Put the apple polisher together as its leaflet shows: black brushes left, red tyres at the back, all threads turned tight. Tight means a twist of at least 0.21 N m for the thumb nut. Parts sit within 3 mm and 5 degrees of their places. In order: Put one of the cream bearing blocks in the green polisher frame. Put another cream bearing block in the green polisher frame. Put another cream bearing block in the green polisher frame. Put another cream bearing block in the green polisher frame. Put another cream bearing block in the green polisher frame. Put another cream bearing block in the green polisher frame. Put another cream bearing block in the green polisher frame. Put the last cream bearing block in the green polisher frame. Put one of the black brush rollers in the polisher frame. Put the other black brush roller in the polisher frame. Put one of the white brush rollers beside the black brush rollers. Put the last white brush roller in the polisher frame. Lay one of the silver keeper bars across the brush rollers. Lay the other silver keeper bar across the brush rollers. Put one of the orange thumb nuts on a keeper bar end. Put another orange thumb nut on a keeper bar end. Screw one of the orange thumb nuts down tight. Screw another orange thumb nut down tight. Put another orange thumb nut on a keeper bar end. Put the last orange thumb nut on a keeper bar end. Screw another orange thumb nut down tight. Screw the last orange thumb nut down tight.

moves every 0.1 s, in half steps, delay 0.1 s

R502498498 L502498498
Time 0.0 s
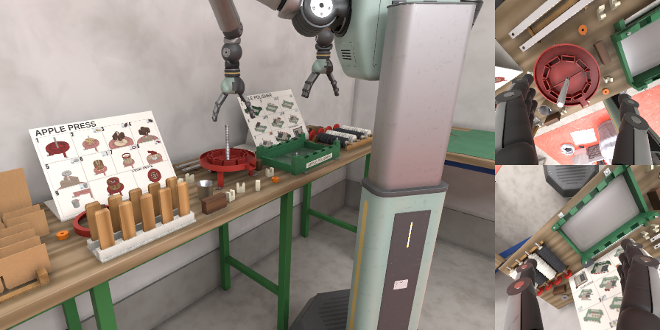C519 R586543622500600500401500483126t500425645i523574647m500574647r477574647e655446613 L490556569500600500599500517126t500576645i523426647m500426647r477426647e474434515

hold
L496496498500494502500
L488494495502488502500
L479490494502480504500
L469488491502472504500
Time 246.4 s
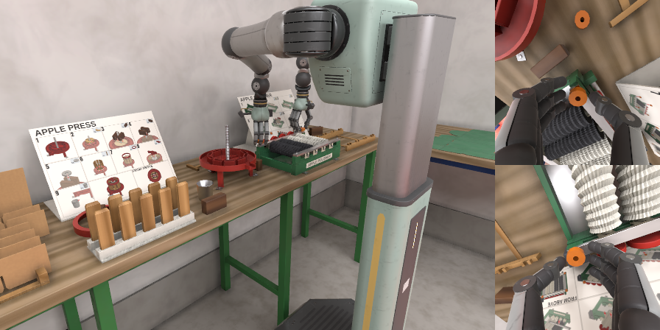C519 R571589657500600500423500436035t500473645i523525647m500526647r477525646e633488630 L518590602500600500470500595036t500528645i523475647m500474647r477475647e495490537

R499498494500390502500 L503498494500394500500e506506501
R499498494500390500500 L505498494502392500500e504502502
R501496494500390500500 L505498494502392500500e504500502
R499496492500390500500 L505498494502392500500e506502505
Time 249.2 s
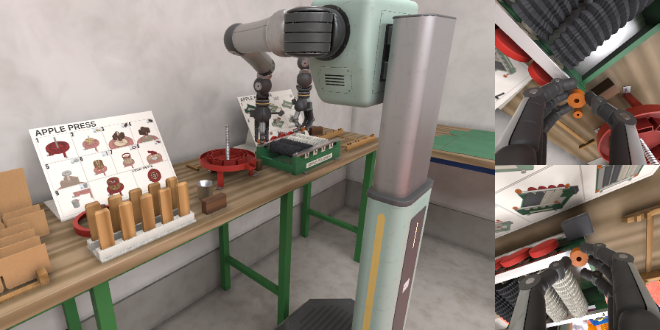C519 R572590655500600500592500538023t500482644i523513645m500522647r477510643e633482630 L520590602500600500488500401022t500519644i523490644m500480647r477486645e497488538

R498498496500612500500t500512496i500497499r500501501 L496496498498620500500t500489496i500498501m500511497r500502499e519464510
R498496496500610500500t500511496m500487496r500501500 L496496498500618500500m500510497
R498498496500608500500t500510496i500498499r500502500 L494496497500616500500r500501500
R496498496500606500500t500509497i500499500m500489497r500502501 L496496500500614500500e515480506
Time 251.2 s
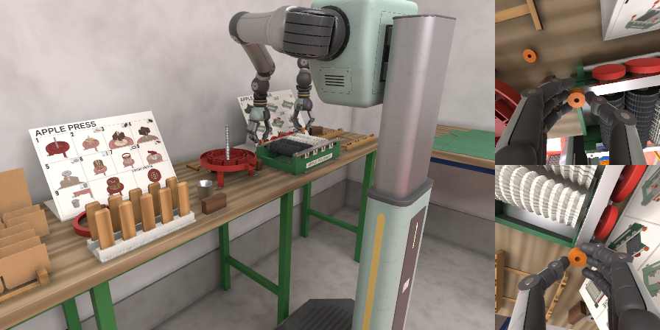C519 R573590657500600500410500544023t500479645i523513645m500520647r477513645e636494629 L518590604500600500592500539023t500520645i523487645m500479647r477486645e501479540

R499498494500612500500e500502498 L503498494500604500500t500496499m500505499r500501500
R499498494502610500500t500511496i500499500m500492497 L503496494500576500500t500501500m500501500r500500501
R497498494502598500500t500505498m500496499 L501496494498546500500i500499500m500499500r500499500
R496498496500570500500t500499500i500499500m500499500 L498498496500520500500
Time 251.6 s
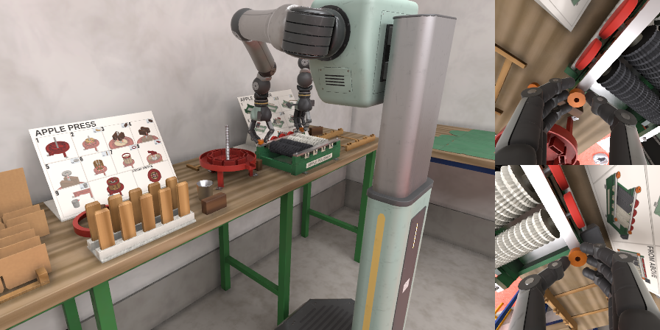C519 R574590656500600500470500595024t500480645i523513645m500521647r477514645e637495629 L519590603500600500597500475025t500521645i523487645m500478648r477485646e503477540

R496498496500540500500i500501500m500501500 Lt500501500i500498500m500499500r500498500
R496498496500518500500t500499500r500501500 Li500498500
Ri500502500m500501500r500502500 L498498496t500505499i500494500m500496499r500494500
Rt500499500i500502500m500501500r500502500 Lt500506499i500491501r500492500
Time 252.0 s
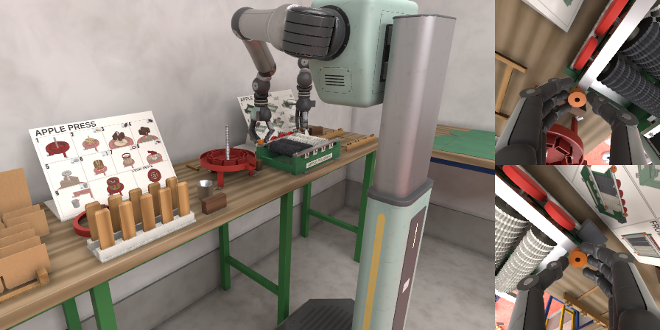C519 R573590656500600499496501600027t500477645i523513645m500522647r477515645e637496629 L519590603500600500595500470028t500523645i523485645m500477647r477484646e503476540

Rt500495500i500506500m500505500r500506500 Lt500506500i500491502r500492501
R500496498502498500500t500494500i500509501r500508501 L500498496500498500500t500502500m500499500
R500496498502484500500i500509501m500502499r500508501 L500498496500484500500
R500498498500464500500t500499500i500506501 L500498498500464500500t500499500i500498500e490526499
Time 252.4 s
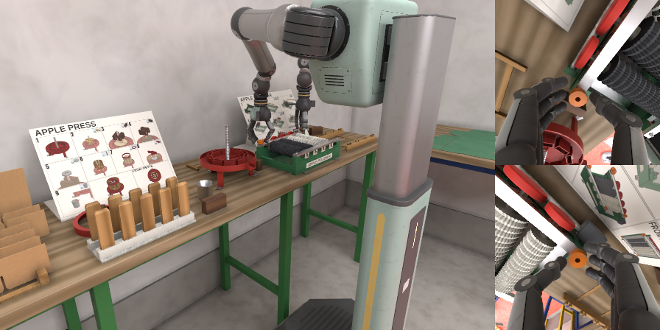C519 R573590656500600500494500600036t500473645i523520645m500526647r477521646e637496629 L519590603500600500596500472037t500528645i523476647m500474647r477476646e503476540

R500498500500432500500r500503501e490492503 L498498498500434500500r500499500e484542498
R498498500500404500500i500502501 L496500496500408500500
R496498500500392502500 L497500494500396500500
R498498500500390502500e487486505 L497500494502392500500
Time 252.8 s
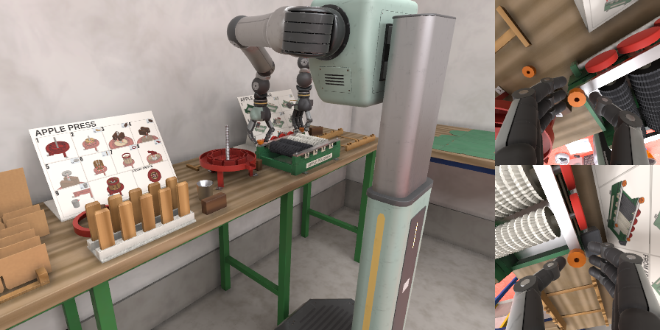C519 R573590657500600500434500575036t500473645i523525646m500526646r477525647e636494629 L518590603500600500594500535036t500528645i523475647m500474647r477475647e499484539

R498496500500390500500 L499498494502392502500
R496496498500388500500 L499498492500392500500
R496498498500386500500 L499498492500392500500
R494498497500390500500 L499498492502394500500e496518500
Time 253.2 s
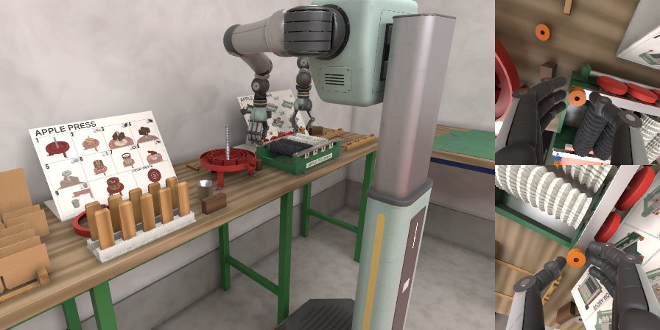C519 R572590657500600500400500502035t500473645i523525647m500526646r477525647e635491630 L518590602500600500539500592036t500527645i523475647m500474647r477475647e496491537

R496498496500388500500 L501498492502392500500e498508502
R497498494500388500500e487484505 L501498492502392500500e502504504
R497496494500388500500 L503498492500390500500e506502505
R497496494500390500500 L503498494500390500500e508498503
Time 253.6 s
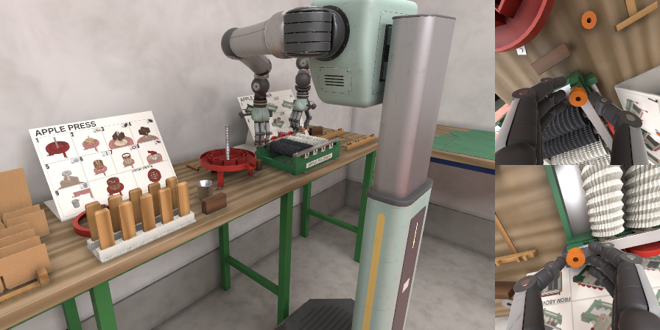C519 R571590657500600500424500435035t500473645i523525647m500526646r477525647e634489630 L518590602500600500470500595036t500527645i523475647m500474647r477475647e495491536

R499498492500390500500 L503500494502392500500e504500502
R501498492500388500500 L503498494502392500500e502504502
R501496494500388502500 L505496494500392500500e508502505
R501498492498388502500 L505498494500390500500e508504503
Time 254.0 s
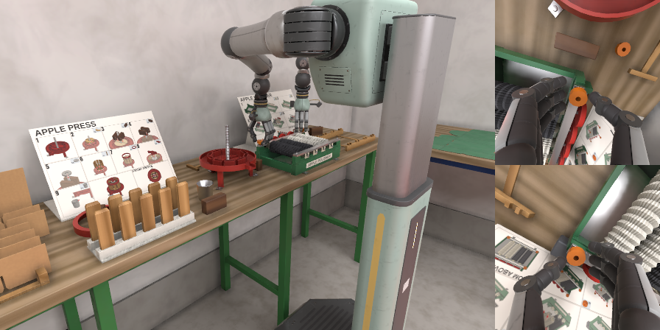C519 R571590656500600500496500400035t500473645i523525647m500526646r477525647e632486630 L518590601500600500411500545036t500527645i523475647m500474647r477475647e495491536

R503498492500388500500 L504498496502390500500e506500505
R503498494500388500500 L504498498502390500500e508500505
R503498494500390500500 L504498498500392500500e512504505
R503496494500388502500 L504498498500392500500e512504505
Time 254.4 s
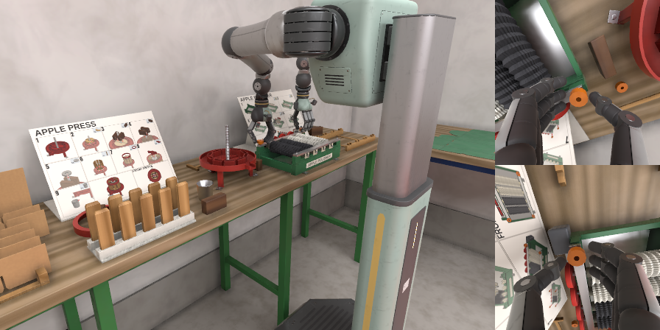C519 R571590655500600499571499429035t500473645i523525647m500526646r477525647e632482630 L519590601500600500406500466036t500527645i523475647m500474647r477475647e495491537

R505496494500388500500e500502500 L502498498502392500500e507500507
R504496496500390500500 L502498500502392500500e508504505
R504500496500388500500e500508500 L502498500502390500500e509506507
R502498498500390502500 L500498500502394500500e508504505
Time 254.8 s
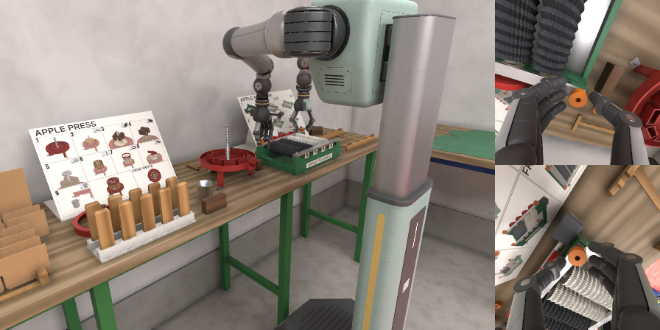C519 R572590655500600500599500516035t500473645i523525647m500526646r477525647e632481630 L520590602500600500470500405036t500527645i523475647m500474647r477475647e497491537

R506498499500390500500 L498498500502394500500e506510505
R504496500500390500500t500502500i500498500m500499500r500498500 L500498502502394500500t500499500i500501500m500501500r500501500
R502498500500412500500t500505500i500495500m500495500r500495500 L500500498500414500500t500496500i500505500m500505500r500505500
R500496500500442502500t500506500i500495500r500495500 L498498498500442500500e510510505
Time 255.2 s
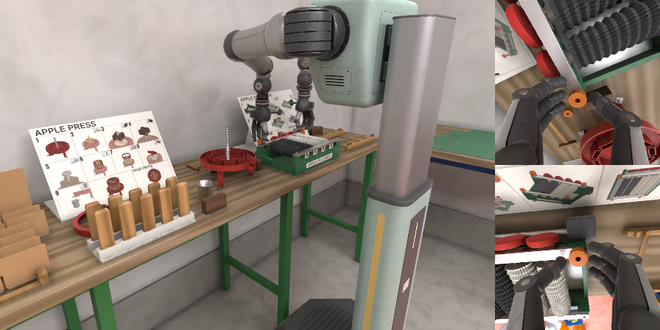C519 R573590655500600500566500575034t500473645i523524647m500525646r477524647e632480630 L520590603500600500535500406035t500527645i523475647m500475647r477475647e497493537

R500498498500470502500t500505500i500495500m500495500r500495500 L498498498500470500500t500496500i500505500m500505500r500505500
R502498496500490500500i500499500m500499500r500499500 Lt500496500i500505500m500505500r500505500
Rt500506498i500498499m500497499r500498499 Lt500496500m500504500
Rt500514494i500494497m500492497r500494497 L500498496t500498500m500501500
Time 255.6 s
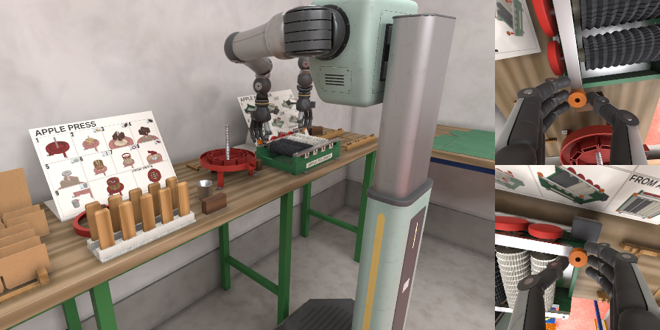C519 R573590656500600500550500587026t500478645i523520646m500522647r477520646e631478630 L520590603500600500553500415025t500523645i523482647m500480647r477482647e497494537

R500498496500502500500t500522490i500489496m500487496r500489496 L500498496502502500500t500494498i500502499m500504498r500502499
R500498498500516500500m500487496 L500498496500518500500t500487495i500506498m500508497r500506498
R500496498502538500500t500520491i500493498m500484495r500493498 L500498496500540500500t500482492i500508497m500511496r500508497e508484505
R500496498502568500500i500495499m500482495 L501498494500570500500t500483493m500511496e507468507
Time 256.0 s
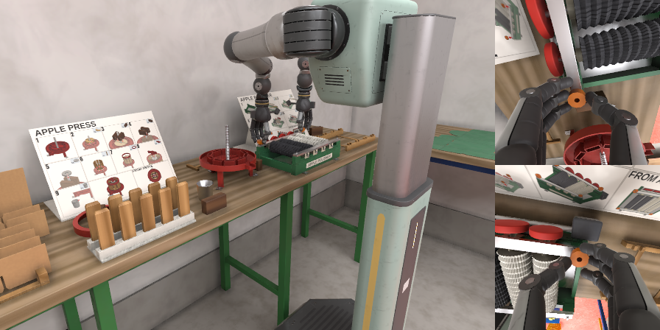C519 R573590655500600500561500579023t500482644i523512644m500523647r477509643e632479630 L520590603500600500540500408022t500520644i523487645m500480646r477486645e497493537

R498496498500596500500t500519492m500483495r500498500 L501498494500598500500t500483493i500504498m500513496r500505498
R498496498500612500500t500517493i500496499r500500501 L499496494500616500500i500503499m500514496r500506498
R498498496500614498500t500516494i500497499m500484495r500501501 L498496496500618500500
R498498496500612498500t500514494r500502501 L496496496500618500500t500484494i500501500m500513496r500505498
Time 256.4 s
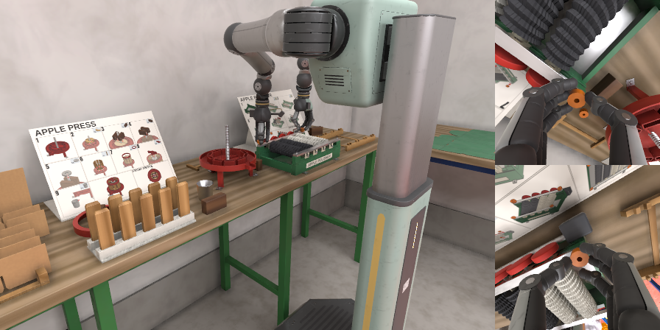C519 R572590655500600500599500516023t500482644i523512644m500523647r477508643e633483630 L520590601500600500464500407022t500520644i523492643m500480646r477487645e497486538

R498496496500612500500t500513495i500498500m500485496e500512502 L496496496500618500500
R498498496500614500500t500512496m500486496r500502501 L496496498498618500500
R498498496500614500500t500511496m500487496r500502501 L496496498498618500500t500485495i500499501m500512497r500503499
R499498494500612500500t500510496i500499499 L498496500500616500500t500486495e513484505
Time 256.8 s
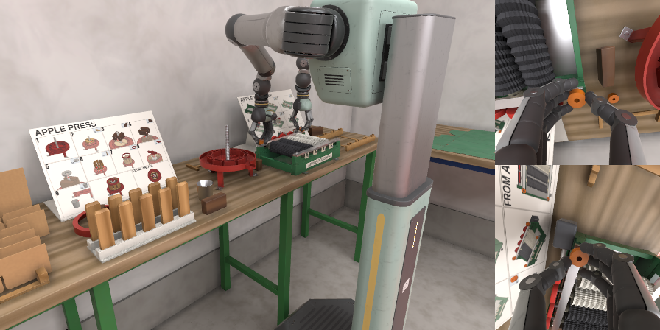C519 R571590656500600500585500447023t500482644i523513645m500523647r477510644e633485630 L519590601500600499410500457022t500520644i523492643m500480646r477487645e499481538

R499498494500610500500t500509497m500489497r500503501 L498496500500614500500e506498503
R498498496500608500500t500509497i500501500m500490498 L498496500500614498500t500487495i500499500m500511496r500502499e506502503
R496498496500608500500t500510496 L500496500500614498500t500489496i500498501m500510497r500501500e506502503
R496498496500606500500t500511496 L500498500500612500500e510506505
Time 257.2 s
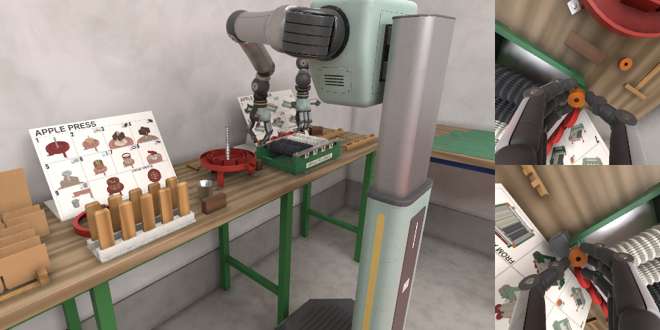C519 R571590656500600500512500401024t500480645i523513644m500521647r477513645e634489630 L518590601500600500412500547022t500520644i523490644m500480647r477487645e500478539

R498498496500608500500 L502498502500612500500t500490497e508506505
R498498496500608500500 L502498500500612500500i500499500e510506505
R498498496500608500500i500499500 L502498500500612498500m500510497e506508503
R498498496500606500500m500492497e494512501 L504498500500612498500t500490497i500499500m500509497e508510505
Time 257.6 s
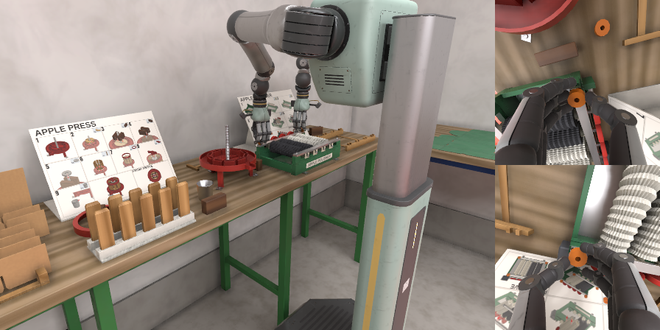C519 R572590657500600500445500416024t500480645i523513645m500521647r477513645e634491630 L517590602500600500465500594023t500520644i523489645m500480647r477486645e500478539

R498498496500606500500 L504498500500612500500t500491497e508510505
R498498496500606500500 L504498500500612500500i500499500e508512505
R498498496502608502500 L506498499498612500500t500492497e506512505
R498498496502610502500t500512496r500499500 L506498499498616500500e506512505
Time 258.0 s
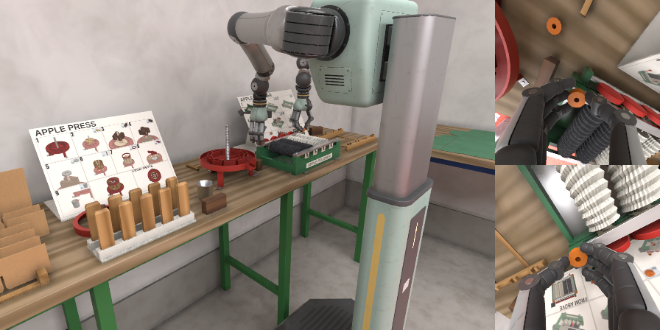C519 R572590657501600500402501479024t500480645i523513645m500521646r477513645e635493630 L518590603500600500546500589023t500520645i523488645m500480647r477486645e500479539

R498496496500608500500e492498503 L504498496498614500500e507508507
R498498496500614500500m500491498 L504498496498618500500e506508505
R498498496502614500500 L504498496498620500500
R498496496502614500500e498502500 L505498494500608500500t500495498m500506498r500501500e515488506
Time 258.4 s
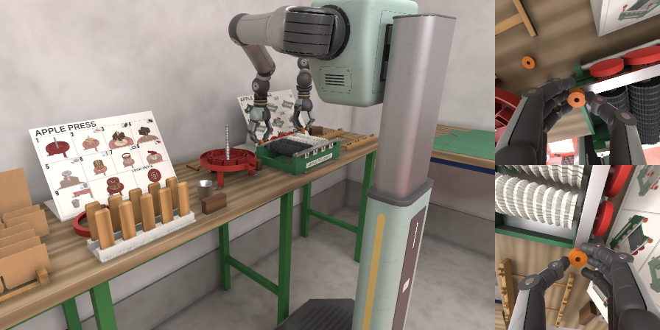C519 R573590657500600499418501557024t500480645i523513645m500521647r477512645e636494629 L519590604500600500597500524023t500520645i523488645m500480647r477486645e501481540

R498498496502612500500t500511496e492494503 L503498494500580500500t500499500m500501500r500501500
R496498496502604500500t500507498m500495499 L501498494500552498500t500501500m500499500r500499500
R496498496502578500500t500501500m500499500 L498498496500524500500t500501500i500499500
R498498498500548500500t500499500i500501500m500501500r500501500 Lt500501500i500498500m500499500r500498500
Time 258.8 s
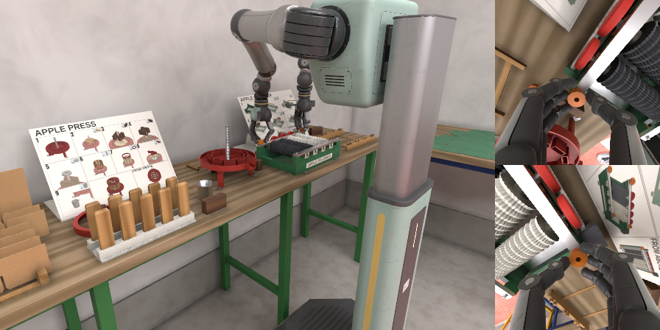C519 R573590656500600500484500599025t500479645i523512645m500522647r477512645e637495629 L519590603500600500596500473026t500522645i523488645m500478647r477486646e503477540

R498498498500524500500 Lt500501500i500498500r500498500
Rt500499500i500502500m500501500r500502500 Lt500504500i500495500m500496500r500496500
Ri500502500m500501500r500502500 Lt500506500i500491501r500492501
Rt500496499i500505500m500504499r500505500 Lt500507500i500491502r500492501
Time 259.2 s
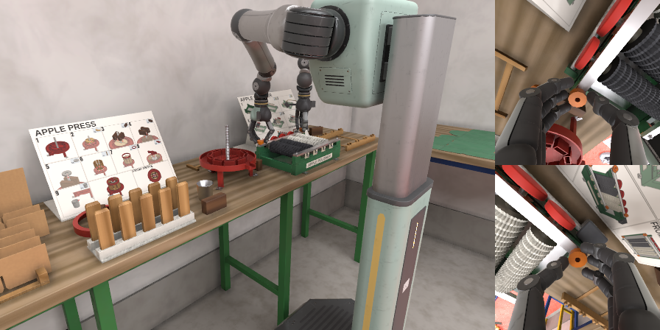C519 R573590656500600500495500600028t500477645i523514645m500523647r477513645e637495629 L519590603500600500596501473031t500524645i523484645m500476647r477483646e503477540

Rt500494500i500509501m500505500r500510501 Lt500503500i500493502r500494501
R500498498500492502500i500509502m500503500r500510502 L500498496500492500500t500500499i500496501m500500499r500496500
R500498498500474502500t500498500m500501500r500507501 L500498496500474500500t500499500i500497500
R500498498500448500500i500504501m500499500 L500498496500446500500t500499500e488534499
